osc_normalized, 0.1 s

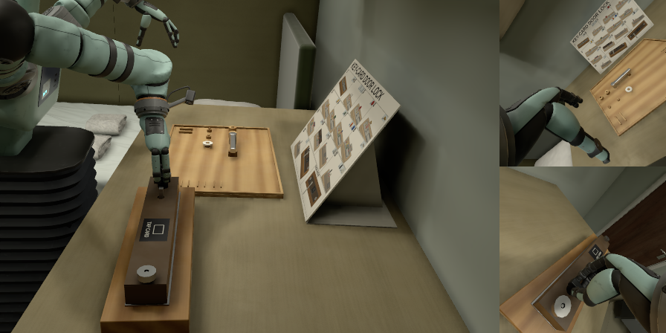R 421 -391 927, 3 6 -100, 5 -100 -6, 6, tips 14 30 104, 20 49 105, 4 48 105. L 384 131 1084, 0 0 -100, -100 0 0, 81, tips 13 10 103, 18 -89 104, 3 -90 105. Base. Camera 474 -1218 1327, 13 90 -41, 99 -12 5

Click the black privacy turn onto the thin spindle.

[0.002, 0.002, -0.002, 0.000, 0.000, 0.000, 1.00, 0.000, 0.000, 0.000, 0.000, 0.000, 0.000, 0.000, 0.000, 0.000, 0.000, 0.000, 0.000, 0.000, 0.000, 0.000, -1.00, 0.000, 0.000, 0.000, 0.000, 0.000, 0.000, 0.000, 0.000, 0.000, 0.000, 0.000, 0.000]
